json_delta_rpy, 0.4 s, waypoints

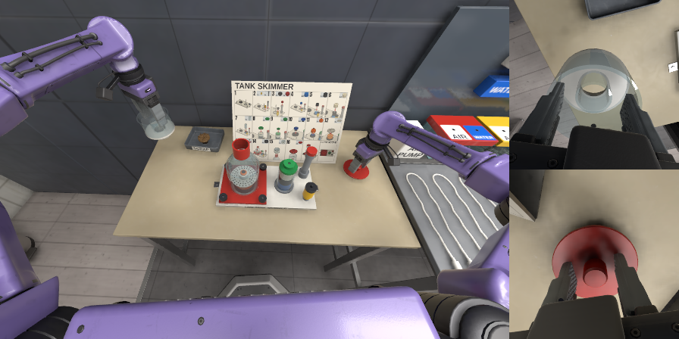R 536 -431 805, 0 0 -100, 42 -91 0, 45. L 616 291 1009, 1 0 -100, -58 -82 0, 66. Base. Head -3 54. Camera 124 -4 1383, 59 -3 -81, -5 -100 0

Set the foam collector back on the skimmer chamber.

{"right": {"position": {"x": -0.7, "y": 0.1, "z": 0.8}, "rotation": {"roll": -0.4, "pitch": -0.6, "yaw": 0.0}}, "left": {"position": {"x": -42.2, "y": -87.8, "z": 67.9}, "rotation": {"roll": -0.1, "pitch": 0.1, "yaw": -0.1}, "grip": 0.72}, "base": {"forward": 0.1, "left": 0.0, "turn_left": 0.1}, "head": {"pan": 0.1, "tilt": 0.0}}
